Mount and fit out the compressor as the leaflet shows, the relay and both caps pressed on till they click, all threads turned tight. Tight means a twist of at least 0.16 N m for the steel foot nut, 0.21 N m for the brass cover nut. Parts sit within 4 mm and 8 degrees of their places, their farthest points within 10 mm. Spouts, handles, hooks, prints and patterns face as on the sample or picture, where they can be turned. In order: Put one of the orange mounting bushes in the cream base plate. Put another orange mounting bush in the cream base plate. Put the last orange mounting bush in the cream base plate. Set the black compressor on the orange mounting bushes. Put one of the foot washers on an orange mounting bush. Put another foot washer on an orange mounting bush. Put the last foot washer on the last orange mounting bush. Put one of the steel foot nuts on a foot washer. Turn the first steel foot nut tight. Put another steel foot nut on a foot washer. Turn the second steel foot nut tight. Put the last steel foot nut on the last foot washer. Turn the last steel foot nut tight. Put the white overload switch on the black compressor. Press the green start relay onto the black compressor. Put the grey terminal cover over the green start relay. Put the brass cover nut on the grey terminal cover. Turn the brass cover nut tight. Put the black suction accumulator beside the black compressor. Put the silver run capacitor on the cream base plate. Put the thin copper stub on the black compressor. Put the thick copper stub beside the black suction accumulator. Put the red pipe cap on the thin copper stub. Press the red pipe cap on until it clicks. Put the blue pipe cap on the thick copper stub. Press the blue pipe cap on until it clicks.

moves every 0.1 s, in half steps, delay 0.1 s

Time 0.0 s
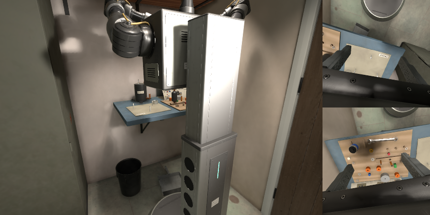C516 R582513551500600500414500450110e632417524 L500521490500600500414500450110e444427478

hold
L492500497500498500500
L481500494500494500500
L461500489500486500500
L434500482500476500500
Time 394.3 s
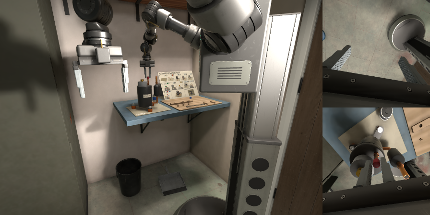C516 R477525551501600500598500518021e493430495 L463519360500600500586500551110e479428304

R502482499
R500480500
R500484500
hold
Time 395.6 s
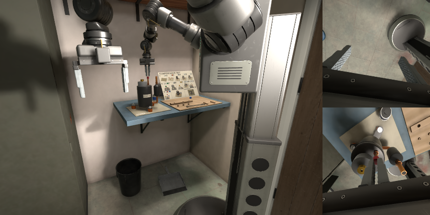C516 R477522551501600500598500518007e495428495 L463519360500600500586500551110e479428304

hold
R500502500
R500506500
R500508500
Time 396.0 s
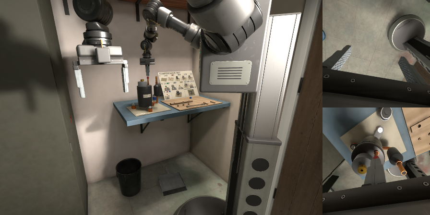C516 R477521551500600500598500518000e495428494 L463519360500600500586500551110e479428304

R500508500
hold
R502502499
hold
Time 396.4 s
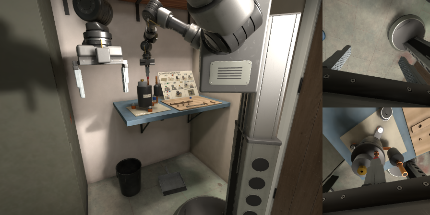C516 R477523551500600500598500518000e494429494 L463519360500600500586500551110e479428304

hold
hold
R500510500
R500516500
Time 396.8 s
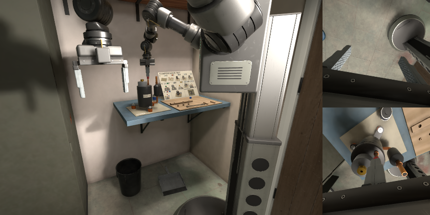C516 R477523551500600500598500517000e494429494 L463519360500600500586500551110e479428304

R500524500
R500532500
R500538500
R499542503
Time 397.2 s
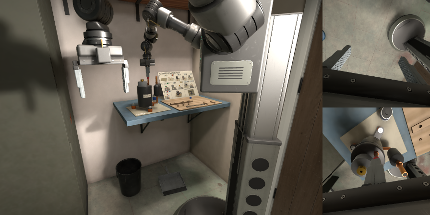C516 R477523550499600501598501518000e494430494 L463519359500600501586500551110e479428304

R499544503
R499542503
R499532503
R499520503
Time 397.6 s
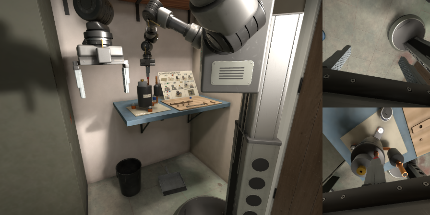C516 R478523550498600502598501518000e493430494 L463519359500600501586500551110e479428304

R499512503
R498504501
R500502500
hold
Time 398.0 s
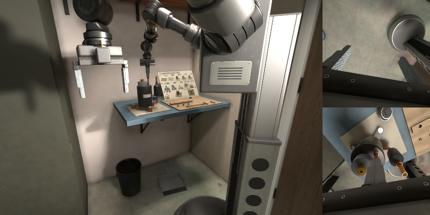C516 R477523551499600500598500517000e494429494 L463519360500600501586500551110e479428304

hold
R500490500e506488504
R501478502499500498531
R508464507
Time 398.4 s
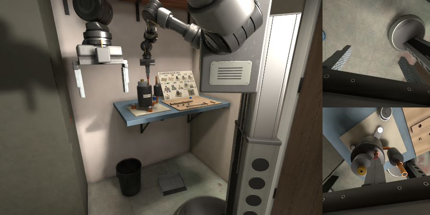C516 R477523550500600500598500518000e494429494 L463519360500600501586500551110e479428304

R521462514
R537478524
R551506534
R569534546
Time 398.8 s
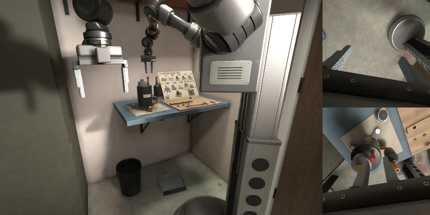C516 R480516552500600500598500518031e497424496 L463519360500600500586500551110e479428304

R581552557
R590560562
R593562562
R596562563
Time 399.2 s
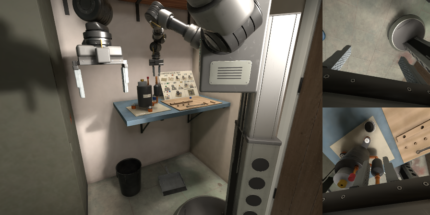C516 R496525564500600500598500518031e497429506 L462519360500600501586500551110e479428304

R593560562
R593560562e530540588
R593562562
R596562563
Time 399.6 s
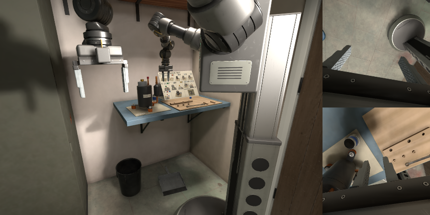C516 R515537576500600500598500518031e501438524 L463519360500600501586500551110e479428304

R593560562
R593562562
R593562562
R593560562
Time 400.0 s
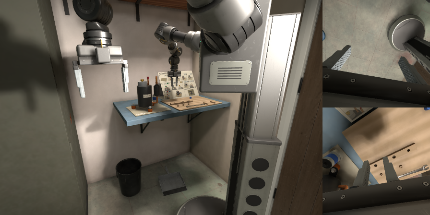C516 R535550589500600499598500518031e510448542 L463519360500600501586500551110e479428304

R593560562
R593560562
R592560561
R588558558
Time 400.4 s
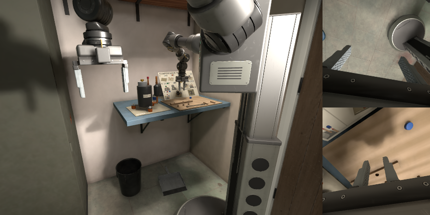C516 R553562602500600499598500518031e525460558 L463519360500600501586500551110e479428304

R582554554
R569544546
R554534535
R535522525
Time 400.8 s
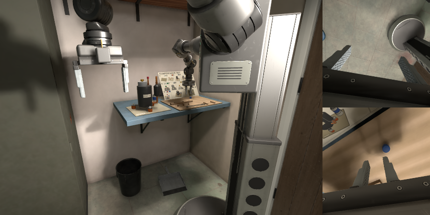C516 R570574613500600499598500518031e544471568 L463519360500600501586500551110e479428304

R522514516
R508506507
hold
hold
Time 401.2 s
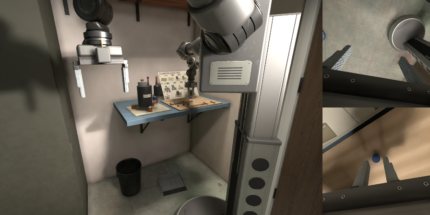C516 R575577617500600500598500517031e551475570 L463519360500600500586500551110e479428304

R499506498
R500512500
R500522500
R500526500
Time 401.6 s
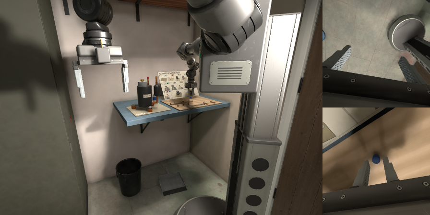C516 R575579617500600500598500518031e551476570 L463519360500600500586500551110e479428304

R498522501
R498514501
R500506500
hold
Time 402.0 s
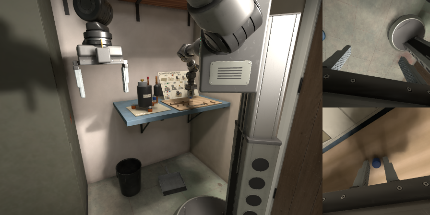C516 R575583617500600500598500518031e552479570 L463519360500600500586500551110e479428304

hold
R500500500500500500494
hold
hold
R500498500500500500494
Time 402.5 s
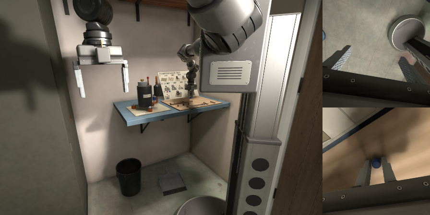C516 R575583617500600500598500517025e552479570 L463519360500600500586500551110e479428304

hold
R499500498500500500494
hold
hold
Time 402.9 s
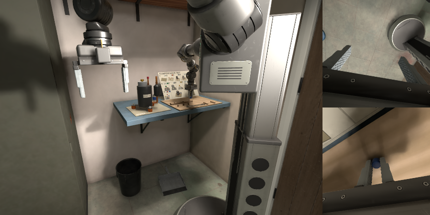C516 R575583617500600500598500517018e552479570 L463519360500600500586500551110e479428304

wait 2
R499488498
R497474495
R486460485
R468452474
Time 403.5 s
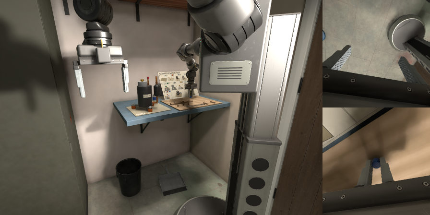C516 R575580617500600500598500518018e551477570 L463519360500600500586500551110e479428304

R449446454
R435442439
R424438431
R420436427e410436443
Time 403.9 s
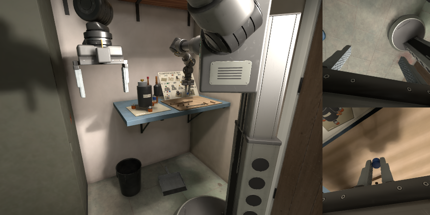C516 R564569607500600501598500517018e536468565 L463519360500600500586500551110e479428304

R420436424
R421436426
R421438426
R420438427
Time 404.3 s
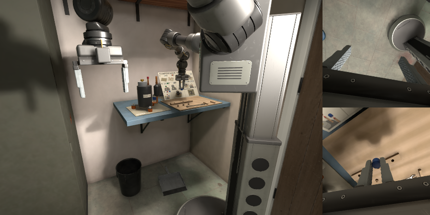C516 R548556592500600501598500517018e518455551 L463519360500600500586500551110e479428304

R420436427
R421436426
R421436426
R421436426
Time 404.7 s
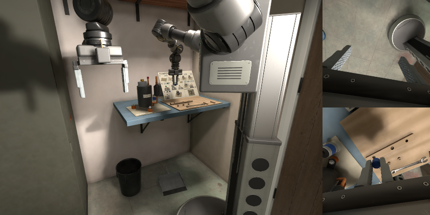C516 R532543577500600500598500517018e505443533 L463519360500600500586500551110e479428304

R420436429
R422438428e476446397
R422438428
R422436428
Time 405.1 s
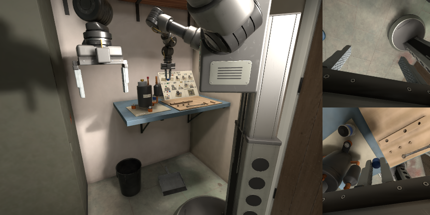C516 R517531564500600500598499517018e497433512 L463519360500600500586500551110e479428304

R424440431
R431446436
R443456446
R453466457
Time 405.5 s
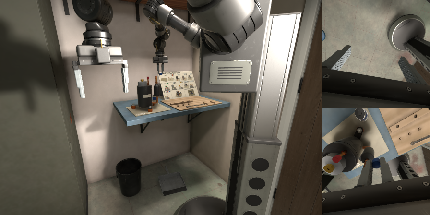C516 R501518548501600500598499517018e496425492 L463519360500600500586500551110e479428304

R467490470
R477510481
R488522490
R496520497
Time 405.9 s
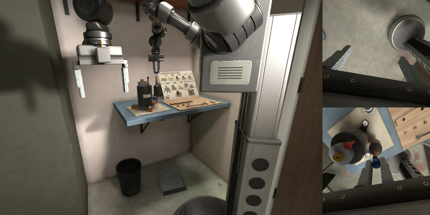C516 R494516542501600500598499517018e496424484 L463519360500600500586500551110e479428304

R500512500
hold
hold
hold
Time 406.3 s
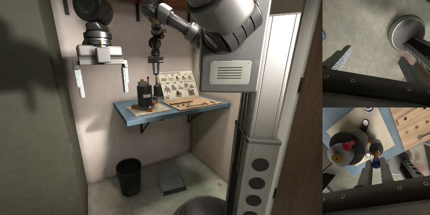C516 R494519542500600500598500518018e495426484 L463519360500600500586500551110e479428304

R500506500
R501510502
R501514502
R500514500
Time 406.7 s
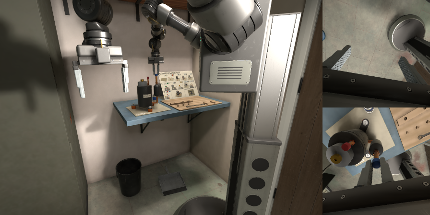C516 R494520542501600500598500518018e494426484 L463519360500600500586500551110e479428304

R500514500
R500512500
R500508500
hold
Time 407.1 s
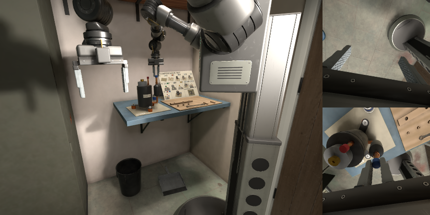C516 R494522542500600500598500518018e493428485 L463519360500600500586500551110e479428304

hold
R500502500501500502510
R500502500500500500506
hold
hold
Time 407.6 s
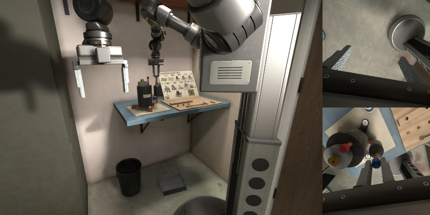C516 R494523542500600500598500518021e493428485 L463519360500600501586500551110e479428304

R500496500
R502486499
R502480499
R502480499
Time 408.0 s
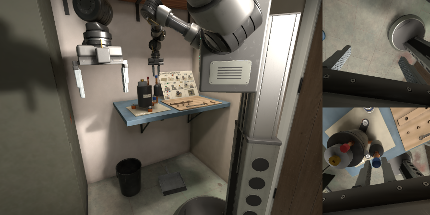C516 R494521542500600500598500518024e493428485 L463519360500600500586500551110e479428304

R500486500
hold
hold
R500500500500500500494
hold
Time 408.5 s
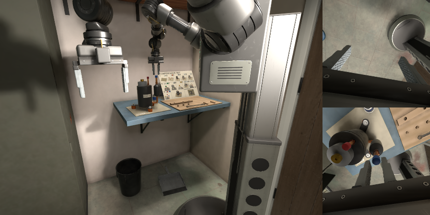C516 R494519542500600500598500518024e494426484 L463519360500600500586500551110e479428304

hold
R500500500500500500494
R500500500500500500494
R500500500500500500494
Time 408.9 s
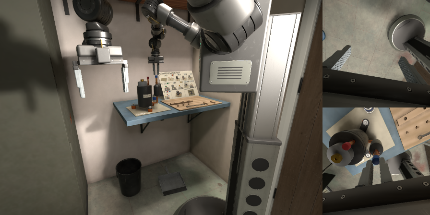C516 R494519542500600500598500518016e494426484 L463519360500600500586500551110e479428304

R500500500500500500496
R500500500500500500497
R500500500500500500497
hold
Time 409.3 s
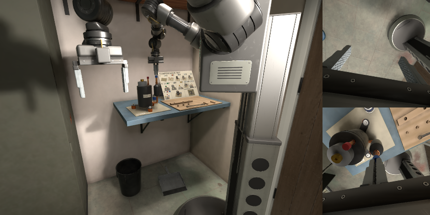C516 R494519542500600500598500518003e494426484 L463519360500600500586500551110e479428304

hold
R503502501e504494503
R503506501
R500508500
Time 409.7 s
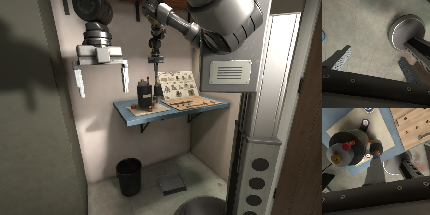C516 R494519542500600500598500518000e494426484 L463519360500600500586500551110e479428304

hold
R500504500
hold
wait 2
R500510500
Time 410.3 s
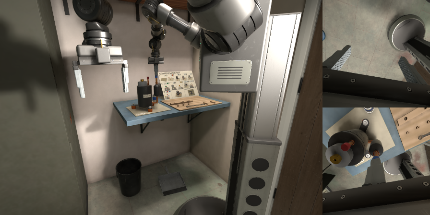C516 R494520542500600500598500518000e494426485 L463519360500600501586500551110e479428304

R500516500
R500524500
R500532500
R498538501
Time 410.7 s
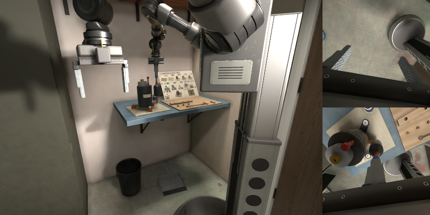C516 R494520542500600501598500518000e494426485 L463519359500600501586500551110e479428304

R499542503497500499500
R497544504
R497542504
R497532504
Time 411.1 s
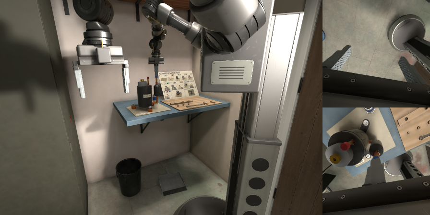C516 R494521542499600501598501518000e494427485 L463519359500600501586500551110e479428304

R499522503
R499512503
R499504503
hold
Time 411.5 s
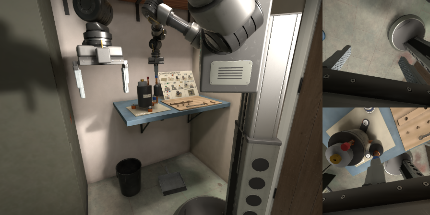C516 R494520542500600500598500518000e494427485 L463519360500600501586500551110e479428304

R500502500
hold
hold
hold
R500494500
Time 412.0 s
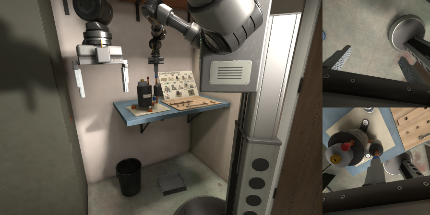C516 R494520542500600500598500518000e494426485 L463519360500600501586500551110e479428304

R500482500500500500540
R500462500500500500540
R500448500500500500540
R500444500500500500540
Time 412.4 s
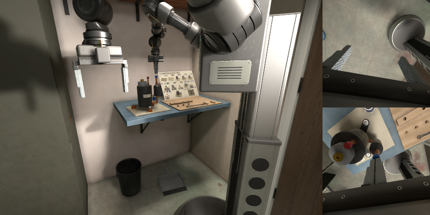C516 R494515542500600500598500518008e495424484 L463519360500600500586500551110e479428304

R500452500500500500535
R500466500
R500478500
hold
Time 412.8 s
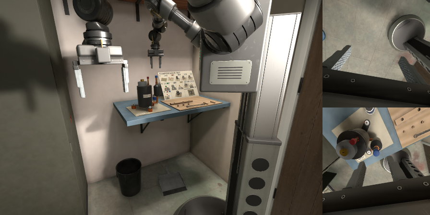C516 R494507542500600500598500517050e499419482 L463519360500600500586500551110e479428304

hold
hold
hold
hold
